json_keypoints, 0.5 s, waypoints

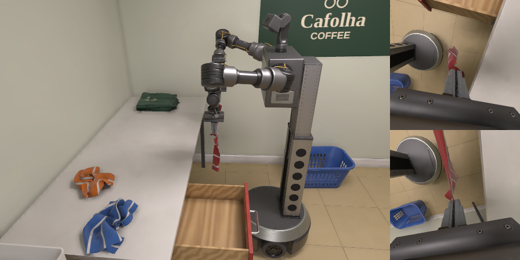R 414 -218 1013, 0 0 -100, 100 1 0, 2. L 412 221 992, -1 -1 -100, 100 1 -1, 3. Base. Camera 299 1600 1723, 14 -88 -46, -99 -14 -4
{"right": {"points": [414.2, -218.3, 1132.5, 402.7, -218.4, 1012.5, 425.0, -218.2, 1012.5]}, "left": {"points": [412.5, 222.0, 1111.6, 423.2, 221.4, 991.5, 400.5, 221.3, 991.6]}, "base": [0.0, 0.0, 0.000]}

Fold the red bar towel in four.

{"right": {"points": [425.7, -218.0, 1123.2, 417.3, -218.0, 1003.0, 437.6, -217.9, 1003.3]}, "left": {"points": [421.6, 222.1, 1102.9, 432.8, 221.7, 983.0, 412.8, 221.7, 982.8]}, "base": [0.1, 0.0, 0.000]}
